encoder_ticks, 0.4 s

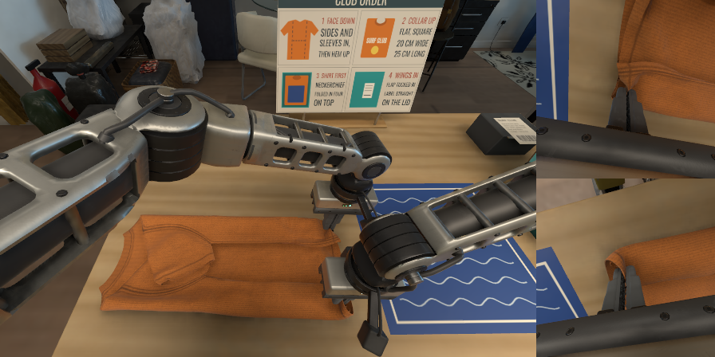R joints 84 42 -124 138 -122 65 -77, 230 -132 826, -3 7 -100, 0 100 8, 4. L joints 80 -17 -109 62 89 -76 -98, 380 -136 826, -2 8 -100, -1 100 8, 2. Torso joints 427. Base. Head 0 50. Camera 117 0 1296, 64 0 -77, 0 -100 0
3004,2527,637,3617,656,2784,1172,4,2960,1849,805,2756,3065,1186,931,2,427,0,0,2048,2049,2617

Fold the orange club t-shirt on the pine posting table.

3066,2543,660,3634,777,2822,1129,0,2976,1857,857,2750,3097,1168,902,0,428,0,0,2048,2049,2619
